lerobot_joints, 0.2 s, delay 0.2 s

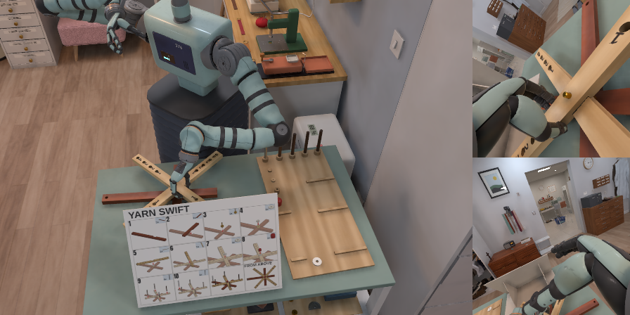R joints 109 56 -48 132 -135 73 -60, 342 72 499, -2 91 -42, 100 4 4, 81, tips 13 -10 103, 18 89 104, 3 90 105. L joints 19 59 -21 127 58 -98 69, 441 311 62, 1 21 -98, -100 7 0, 26, tips 12 -20 104, 19 -58 105, 5 -59 105. Torso joints 253. Base. Camera 1092 1012 1185, -56 -41 -72, -59 81 -1
{"right_j1.pos": 108.6, "right_j2.pos": 56.2, "right_j3.pos": -48.2, "right_j4.pos": 131.9, "right_j5.pos": -134.9, "right_j6.pos": 73.1, "right_j7.pos": -60.4, "right_grip.pos": 100, "right_thumb_x.pos": 12.6, "right_thumb_y.pos": -10.3, "right_thumb_z.pos": 103.3, "right_index_x.pos": 17.8, "right_index_y.pos": 89.0, "right_index_z.pos": 104.3, "right_middle_x.pos": 3.4, "right_middle_y.pos": 89.6, "right_middle_z.pos": 105.3, "left_j1.pos": 18.7, "left_j2.pos": 58.6, "left_j3.pos": -21.0, "left_j4.pos": 126.8, "left_j5.pos": 57.9, "left_j6.pos": -98.1, "left_j7.pos": 68.5, "left_grip.pos": 32, "left_thumb_x.pos": 11.8, "left_thumb_y.pos": -19.8, "left_thumb_z.pos": 104.2, "left_index_x.pos": 19.3, "left_index_y.pos": -58.0, "left_index_z.pos": 105.5, "left_middle_x.pos": 4.7, "left_middle_y.pos": -58.5, "left_middle_z.pos": 105.3, "t1.pos": 253.5, "forward.pos": 0.0, "left.pos": 0.0, "turn_left.pos": 0.0}

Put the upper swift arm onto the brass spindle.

{"right_j1.pos": 108.6, "right_j2.pos": 56.2, "right_j3.pos": -48.2, "right_j4.pos": 131.9, "right_j5.pos": -134.9, "right_j6.pos": 73.1, "right_j7.pos": -60.4, "right_grip.pos": 100, "right_thumb_x.pos": 12.6, "right_thumb_y.pos": -10.3, "right_thumb_z.pos": 103.3, "right_index_x.pos": 17.8, "right_index_y.pos": 89.0, "right_index_z.pos": 104.3, "right_middle_x.pos": 3.4, "right_middle_y.pos": 89.6, "right_middle_z.pos": 105.3, "left_j1.pos": 18.1, "left_j2.pos": 58.9, "left_j3.pos": -20.7, "left_j4.pos": 127.0, "left_j5.pos": 57.7, "left_j6.pos": -97.5, "left_j7.pos": 68.4, "left_grip.pos": 14, "left_thumb_x.pos": 14.7, "left_thumb_y.pos": -49.4, "left_thumb_z.pos": 92.7, "left_index_x.pos": 17.8, "left_index_y.pos": -41.8, "left_index_z.pos": 100.3, "left_middle_x.pos": 4.4, "left_middle_y.pos": -44.2, "left_middle_z.pos": 99.9, "t1.pos": 253.5, "forward.pos": 0.0, "left.pos": 0.0, "turn_left.pos": 0.0}
